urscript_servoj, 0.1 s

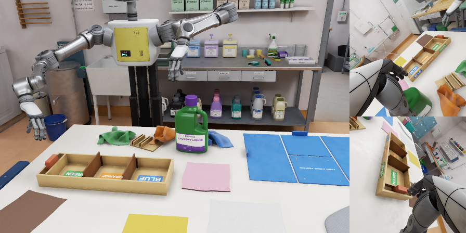R joints 62 44 -57 62 86 -47 -41, 841 -288 166, 23 -12 -97, 53 85 2, 104, tips 9 -10 133, 25 112 135, 7 113 135, -11 113 131. L joints 88 100 -92 138 66 -48 55, 543 337 364, 0 0 -100, -97 26 0, 104, tips 9 10 133, 25 -112 135, 7 -113 135, -11 -113 131. Torso joints 892. Base. Camera 1938 532 746, -91 -14 -40, -13 99 -4
servoj([1.0801, 0.7732, -0.9922, 1.0787, 1.5029, -0.8178, -0.7205]) # right
rq_move(0) # right
set_thumb([0.009, -0.010, 0.133]) # right
set_index([0.025, 0.112, 0.135]) # right
set_middle([0.007, 0.113, 0.135]) # right
set_ring([-0.011, 0.113, 0.131]) # right
servoj([1.5308, 1.7384, -1.5975, 2.4093, 1.1461, -0.8325, 0.9621]) # left
rq_move(0) # left
set_thumb([0.009, 0.010, 0.133]) # left
set_index([0.025, -0.112, 0.135]) # left
set_middle([0.007, -0.113, 0.135]) # left
set_ring([-0.011, -0.113, 0.131]) # left
set_torso([0.892])
set_base([0.000, 0.000, 0.0000])

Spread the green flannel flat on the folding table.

servoj([1.0676, 0.7904, -1.0022, 1.1361, 1.4736, -0.8063, -0.6682]) # right
set_thumb([0.010, -0.006, 0.134]) # right
set_middle([0.007, 0.111, 0.135]) # right
set_ring([-0.011, 0.111, 0.131]) # right
servoj([1.5309, 1.7394, -1.5972, 2.4105, 1.1458, -0.8325, 0.9625]) # left
set_base([0.000, 0.000, -0.0004])
